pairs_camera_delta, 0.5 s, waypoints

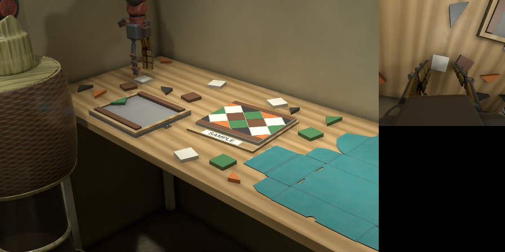R -185 -229 1990, 4 90 42, -53 38 -76, 65. Base. Camera 709, -5 -90 -43

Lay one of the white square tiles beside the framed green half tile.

position x=+3 y=+17 z=+15 rotation rx=+1.4 ry=+13.7 rz=+6.4 | base forward=+0 left=+0 turn_left=+0.0
